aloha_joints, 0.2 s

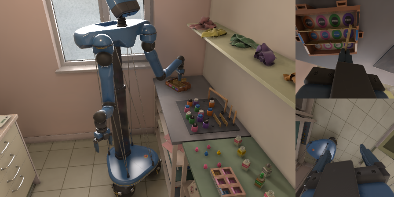R joints 45 1 116 0 -113 -45, 336 -471 982, 5 -5 -100, 0 -100 5, 94. L joints 91 20 90 0 -111 -28, 71 685 979, 0 -1 -100, 89 -45 1, 3. Torso joints 790. Base. Camera 1295 -1013 1947, -61 61 -50, 71 70 -2
[1.592, 0.356, 1.567, 0.005, -1.932, -0.487, 0.03, 0.786, 0.025, 2.020, 0.003, -1.975, -0.785, 1.00, 0.790, 0.000, 0.000, 0.000]

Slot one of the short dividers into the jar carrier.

[1.679, 0.426, 1.456, 0.001, -1.885, -0.437, 0.00, 0.786, 0.025, 2.020, 0.003, -1.975, -0.785, 1.00, 0.790, 0.000, 0.000, 0.000]
